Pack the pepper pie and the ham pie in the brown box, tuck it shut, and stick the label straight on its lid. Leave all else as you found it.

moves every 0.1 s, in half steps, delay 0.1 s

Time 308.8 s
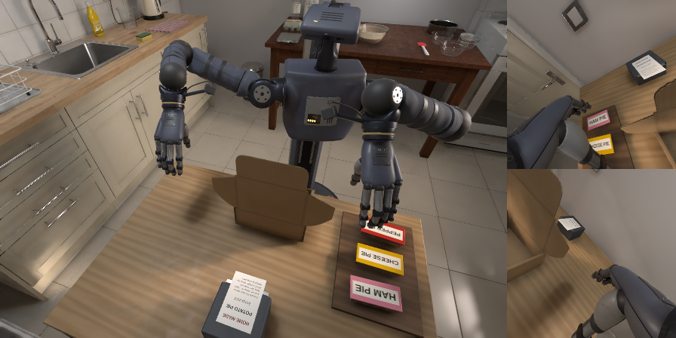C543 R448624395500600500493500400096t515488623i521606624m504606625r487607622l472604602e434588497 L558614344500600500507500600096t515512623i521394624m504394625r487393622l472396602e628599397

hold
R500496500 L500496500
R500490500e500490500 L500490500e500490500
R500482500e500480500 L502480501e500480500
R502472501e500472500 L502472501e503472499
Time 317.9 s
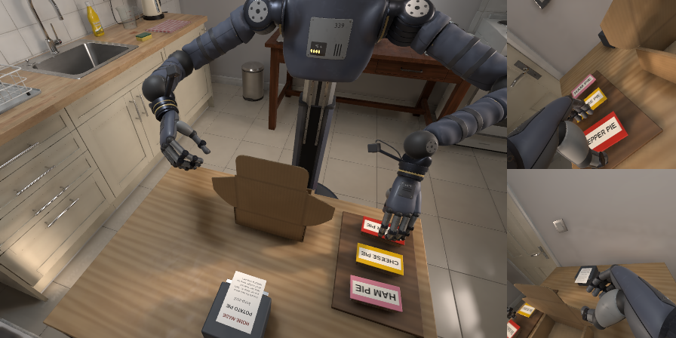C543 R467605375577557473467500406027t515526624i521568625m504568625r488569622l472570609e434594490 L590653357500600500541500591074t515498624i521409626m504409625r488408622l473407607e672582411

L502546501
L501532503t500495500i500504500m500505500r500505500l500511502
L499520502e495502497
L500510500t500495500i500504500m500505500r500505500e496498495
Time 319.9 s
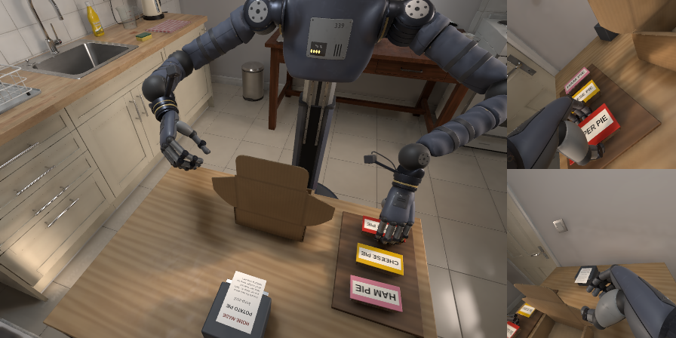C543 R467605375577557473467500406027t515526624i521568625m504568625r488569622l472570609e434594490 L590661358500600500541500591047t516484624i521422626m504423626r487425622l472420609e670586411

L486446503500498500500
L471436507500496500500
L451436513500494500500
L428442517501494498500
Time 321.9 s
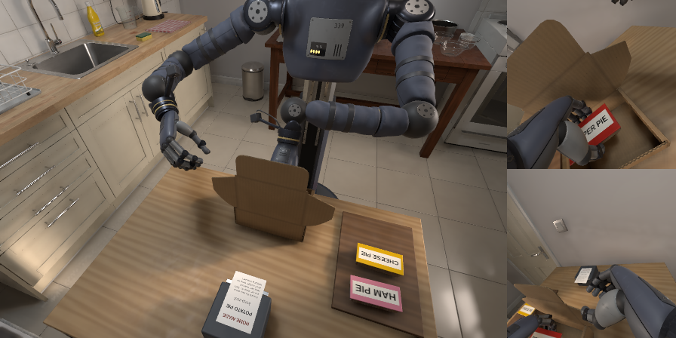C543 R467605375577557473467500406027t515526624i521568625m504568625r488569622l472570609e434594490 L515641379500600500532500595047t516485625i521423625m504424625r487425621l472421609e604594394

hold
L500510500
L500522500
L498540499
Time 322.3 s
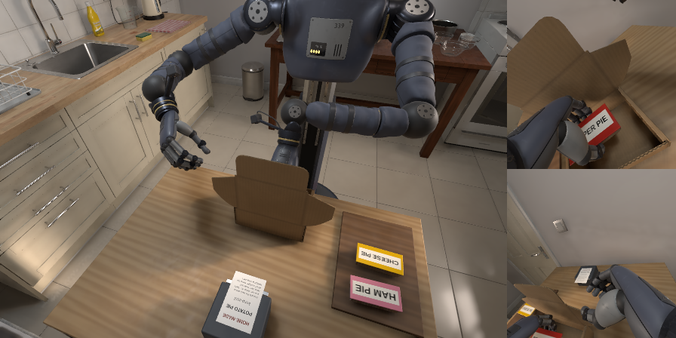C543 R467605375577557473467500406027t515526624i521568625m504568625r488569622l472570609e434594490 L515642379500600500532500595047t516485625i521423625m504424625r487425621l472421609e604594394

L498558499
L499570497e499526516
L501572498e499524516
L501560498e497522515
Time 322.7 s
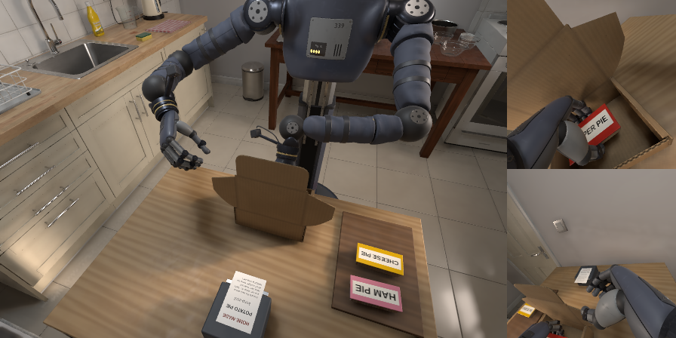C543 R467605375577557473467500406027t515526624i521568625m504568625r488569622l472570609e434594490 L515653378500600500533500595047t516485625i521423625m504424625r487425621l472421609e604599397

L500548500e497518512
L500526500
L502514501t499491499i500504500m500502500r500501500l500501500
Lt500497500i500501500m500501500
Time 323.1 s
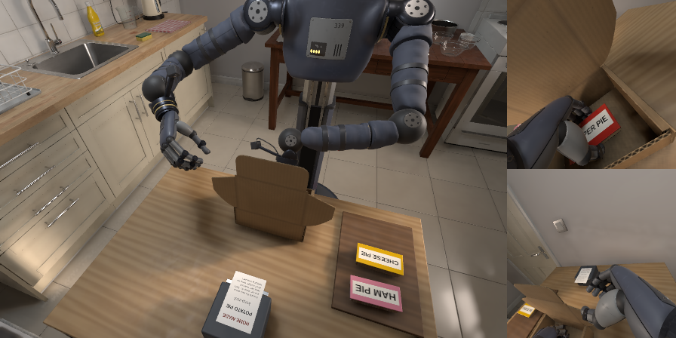C543 R467605375577557473467500406027t515526624i521568625m504568625r488569622l472570609e434594490 L515664378500600500533500595047t516485625i521423625m504424625r487425621l472421609e603603400

L500500500t500501500i500499500m500499500r500499500l500499500
Lt500502500i500498500m500498500r500498500l500497500
Lt500503500i500497500m500497500r500496500l500495500
Lt500504500i500496500m500496500r500495500l500495500
Lt500509500i500492500m500491500r500489500l501492500
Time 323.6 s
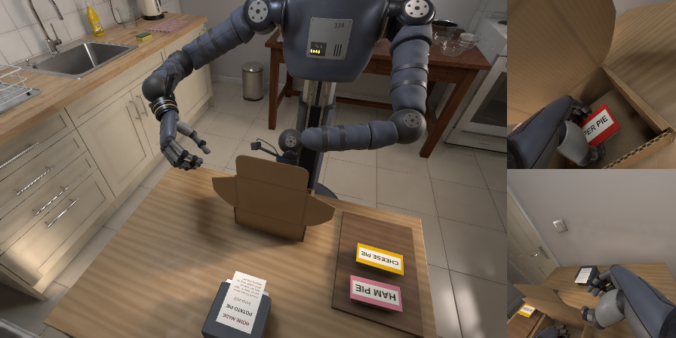C543 R467605375577557473467500406027t515526624i521568625m504568625r488569622l472570609e434594490 L515665378500600500532500595052t515487625i521420625m504421625r487423622l472419609e603603400

Lt500507500i500493500m500492500
Lm500494500r500493500
Lt500501500i500498500l500499500
Ll499499500
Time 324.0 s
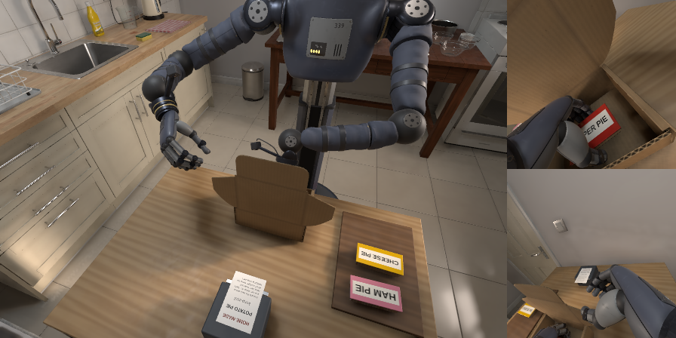C543 R467605375577557473467500406027t515526624i521568625m504568625r488569622l472570609e434594490 L515664378500600500532500595067t515495625i521413625m504413625r487412622l473411609e603603400

Ll499499500
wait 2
L500490500
L500476500
L501458498
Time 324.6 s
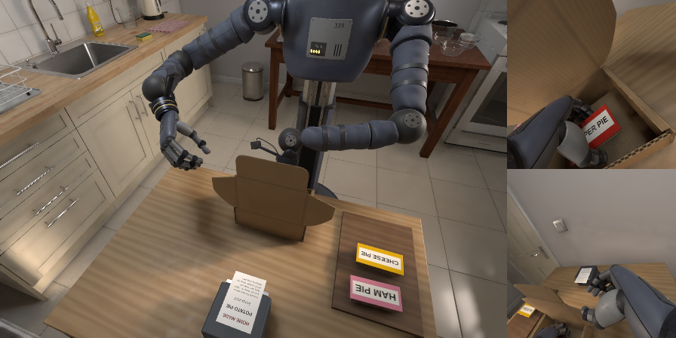C543 R467605375577557473467500406027t515526624i521568625m504568625r488569622l472570609e434594490 L515663378500600500533500595068t515495625i521412625m504412625r487411622l472410609e603603400

L504442501
L514430497e517468478
L527424492t500503500i500497500m500497500r500497500l500497499e529464474
L549430485e550468476
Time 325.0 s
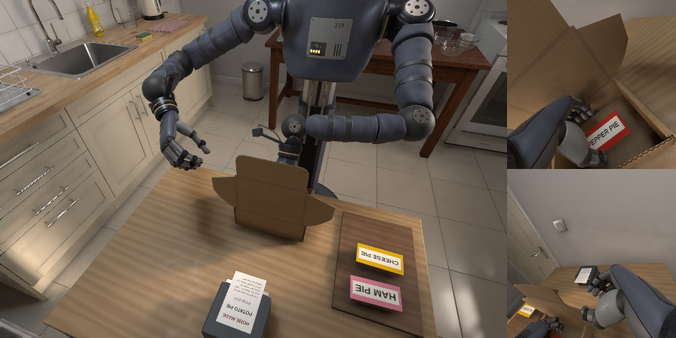C543 R467605375577557473467500406027t515526624i521568625m504568625r488569622l472570609e434594490 L517650378500600500533500595068t515495625i521412625m504412625r487411622l472410609e605599397

L571444480i500497500m500497500e571474480
L594462474e593476487
L612478469e612478498
L621490463e621480509
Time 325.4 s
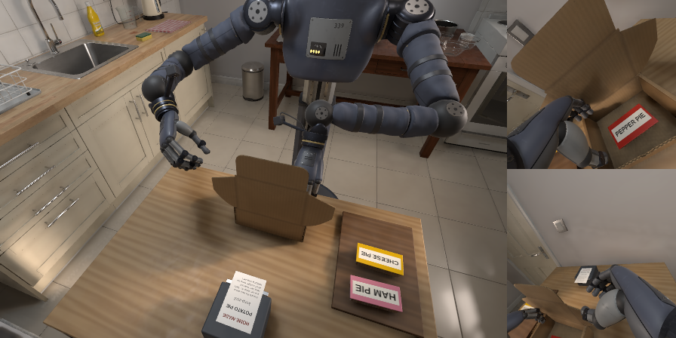C543 R467605375577557473467500406027t515526624i521568625m504568625r488569622l472570609e434594490 L533639373500600500532500595074t515498625i521409625m504409625r487409622l472407608e620593392

L623498460e620478518
L619504452e613476525
L609506441e598474530
L589510428e571474523
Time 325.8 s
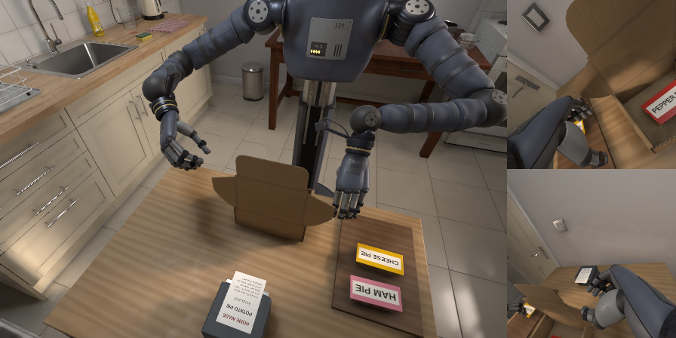C543 R467605375577557473467500406027t515526624i521568625m504568625r488569622l472570609e434594490 L560639363500600500533500595074t515498625i521409625m504409625r487409622l472407608e646588396

L570512414500498500500
L545512397
L522512387500498500500
L500512385500496500500
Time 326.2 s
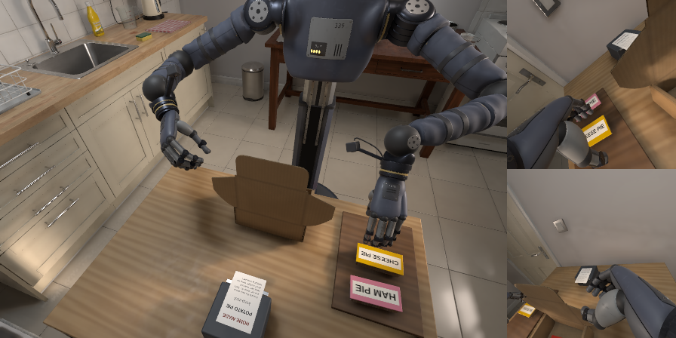C543 R467605375577557473467500406027t515526624i521568625m504568625r488569622l472570609e434594490 L573641343500600500532500595074t515498625i521409625m504409625r487409622l472407608e656584399

L488510386e435496468
L482508401498496499500e434492470
L485506422
L487504448
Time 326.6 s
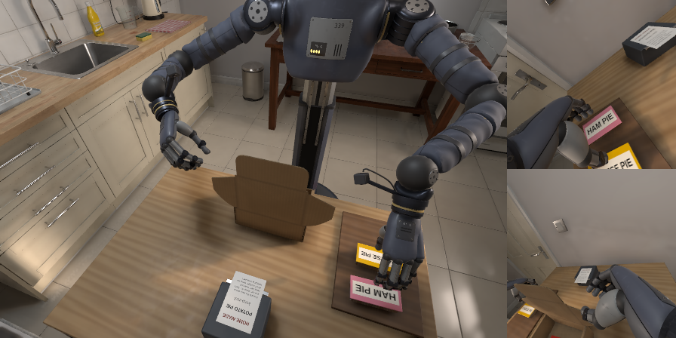C543 R467605375577557473467500406027t515526624i521568625m504568625r488569622l472570609e434594490 L572643323500600501530499596074t515498625i521409625m504409625r487408622l472407608e644583393

L491502467
L496502485
hold
hold
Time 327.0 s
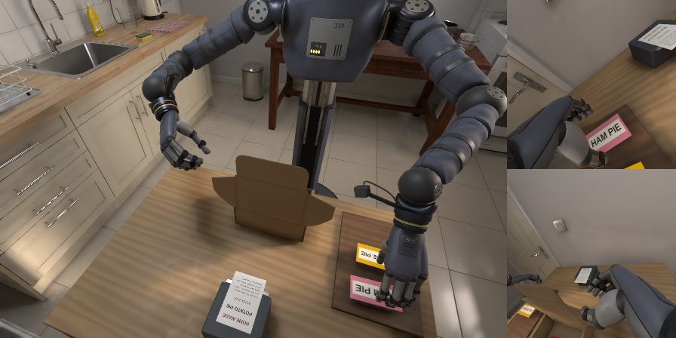C543 R467605375577557473467500406027t515526624i521568625m504568625r488569622l472570609e434594490 L570644314500600500529500596074t515498625i521409625m504409625r487408622l472407608e637583391

hold
L500508500
L498516499
L498530499
L501544498500498500500
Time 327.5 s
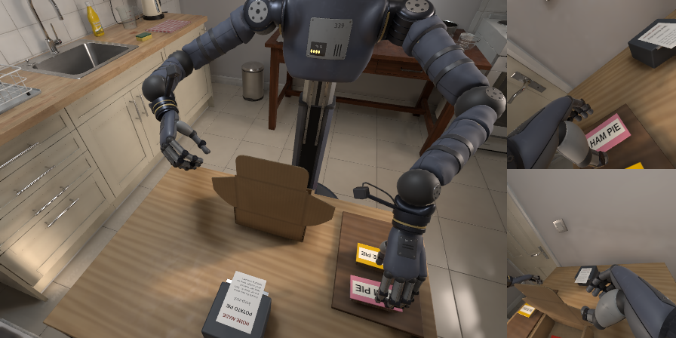C543 R467605375577557473467500406027t515526624i521568625m504568625r488569622l472570609e434594490 L570646314500600500529500596074t515498625i521409625m504409625r487408622l472407608e636584391

L501556498
L500558500
L500550500
L500538500t500497500i500504500m500504500r500504500l500504501
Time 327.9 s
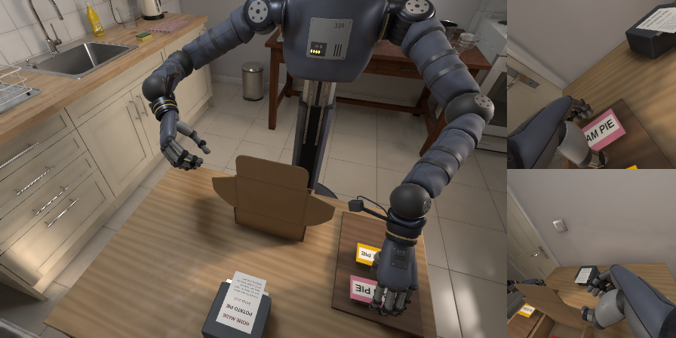C543 R467605375577557473467500406027t515526624i521568625m504568625r488569622l472570609e434594490 L570657314500600501528499596074t515498625i521409625m504409625r487408622l472407608e632589392

L500524500t500496500i500505500m500505500r500505500
L500512500m500505500r500505500l500504501
Lt500496500i500505500m500505500r500505500l500506500
Lt500497500i500505500m500505500r500505500l500506500
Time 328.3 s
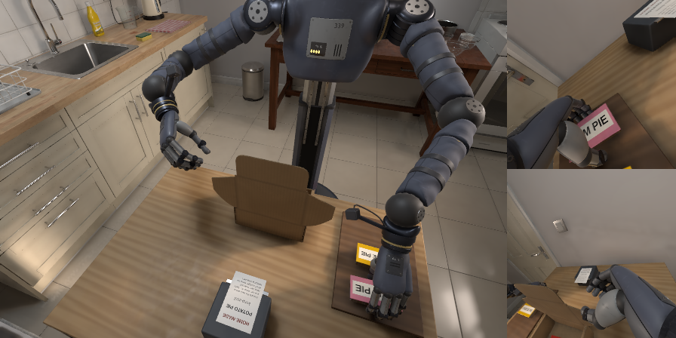C543 R467605375577557473467500406027t515526624i521568625m504568625r488569622l472570609e434594490 L570663314500600500528500596067t515495625i521413625m504413625r487413622l472411609e630591393

Lt500497500i500505500m500505500r500505500l500505500
Lt499496500i500505500m500505500r500505500l500505500
Li500505500m500505500r500505500l500506500
Lt500496500i500505500m500505500r500505500
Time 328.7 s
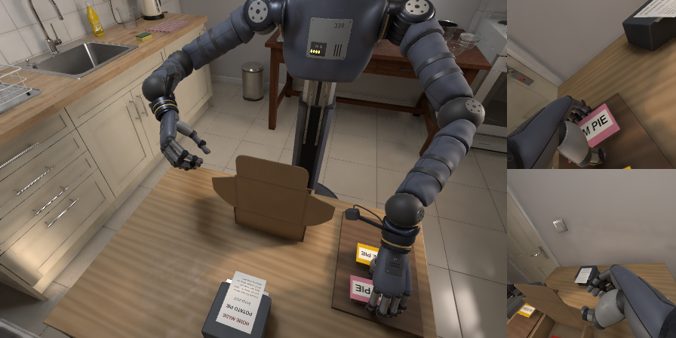C543 R467605375577557473467500406027t515526624i521568625m504568625r488569622l472570609e434594490 L570663314500600500528500596059t515492625i521418625m504418625r487418622l472417609e630591393

Lt500496500i500505500m500505500r500505500l500499500
Lt500496500i500505500m500505500r500505500l500498500
Lt500499500i500501500m500501500r500505500l500501500
Lt500495500i500502500l500501500
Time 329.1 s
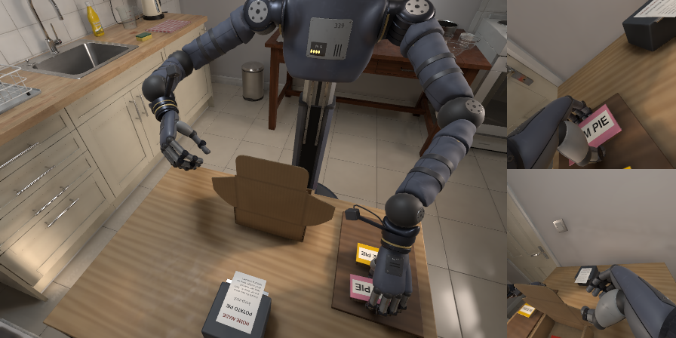C543 R467605375577557473467500406027t515526624i521568625m504568625r488569622l472570609e434594490 L570663314500600500528500596050t515489625i521423626m504424625r487424622l472421609e630591393

Lt500490499i500503499m500501499r500501500l500501500
Lt500487498i500505499m500502499r500501500l500501500
hold
L500490500t500488498i500508499m500505499
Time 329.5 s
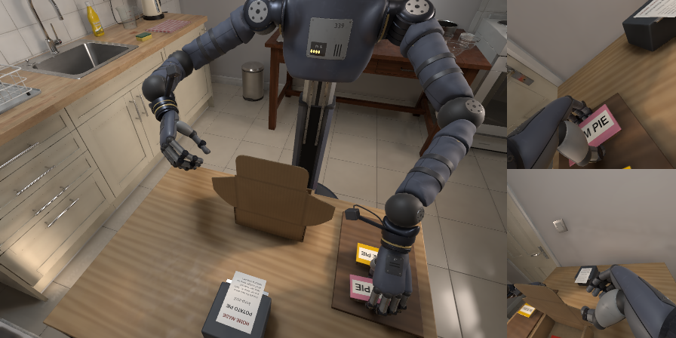C543 R467605375577557473467500406027t515526624i521568625m504568625r488569622l472570609e434594490 L570663314500600500528500596048t515487624i521424625m504424625r487425622l472421609e630591393

L500480500t500489499r501503499l500501500
L502464504l500501500
L502452511e526472493
L505442528e543472500
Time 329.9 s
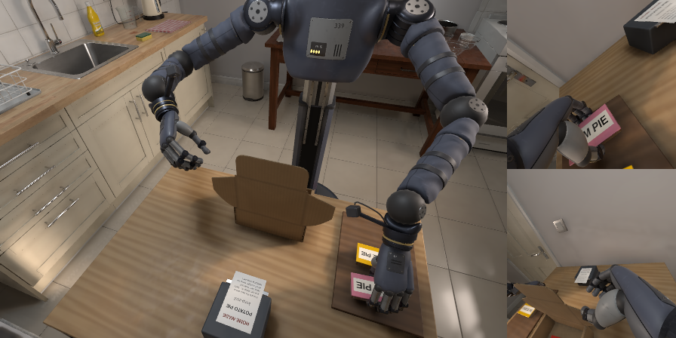C543 R467605375577557473467500406027t515526624i521568625m504568625r488569622l472570609e434594490 L570659314500600500528500596047t515486624i521425625m504425625r488426622l472423609e632590393

L509442547500502500500e556478506
L514450569e568480514
L516458588500504500500
L515468607502504501500
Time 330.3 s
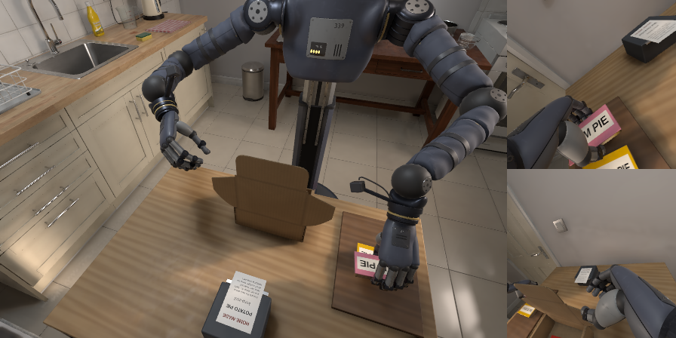C543 R467605375577557473467500406027t515526624i521568625m504568625r488569622l472570609e434594490 L571647324500600500529500596047t515487624i521425625m504425625r488426622l472423609e644585394

L510476615502504501500
L492480613
L470482605503502499500
L445486593e477508492
